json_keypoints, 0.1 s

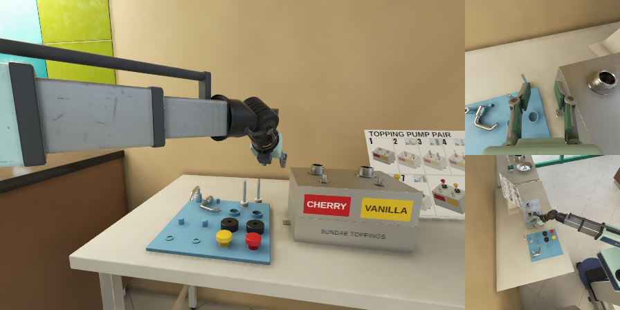R 526 685 959, 19 79 -58, 97 -23 0, 45. Base. Camera 507 38 1100, -16 97 -19, 99 16 1
{"arm": {"points": [503.0, 589.3, 1027.8, 494.2, 692.3, 958.6, 557.5, 677.1, 958.7]}, "base": [0.0, 0.0, 0.000]}

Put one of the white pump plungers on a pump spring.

{"arm": {"points": [447.2, 599.2, 1000.8, 430.0, 701.9, 932.8, 494.3, 691.8, 932.5]}, "base": [-0.1, 0.0, 0.000]}
